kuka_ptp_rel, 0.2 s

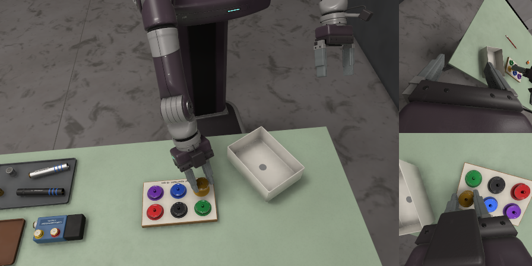R joints -1 64 14 56 24 20 -39, 680 -144 910, 43 15 -89, 32 -95 -1, 37. L joints 21 -7 64 95 -55 -25 -122, 492 275 1048, 72 -9 -69, 19 -93 32, 94. Torso joints 787. Camera 1090 -192 1669, -60 7 -79, 18 98 -5

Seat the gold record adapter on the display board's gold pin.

R: PTP_REL {A1 0.34, A2 0.26, A3 0.11, A4 -0.30, A5 0.45, A6 0.03, A7 -0.73}
R: GRIP(24.6)
L: PTP_REL {A1 -0.04, A2 -0.04, A3 0.03, A4 0.00, A5 0.06, A6 0.03, A7 -0.03}
